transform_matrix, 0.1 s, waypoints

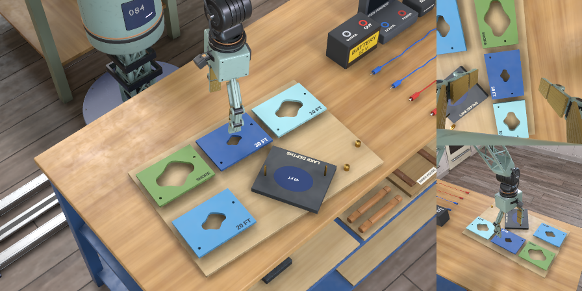R 753 -121 169, -3 -6 -100, -94 33 1, 146. Camera 1712 -822 1500, -51 36 -78, 62 78 -5
matrix: -0.331 -0.943 -0.032 0.753 -0.941 0.332 -0.060 -0.121 0.067 0.010 -0.998 0.169; gripper: 0.146

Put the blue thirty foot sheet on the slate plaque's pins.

matrix: -0.105 -0.994 -0.031 0.765 -0.954 0.110 -0.280 -0.115 0.282 0.000 -0.959 0.128
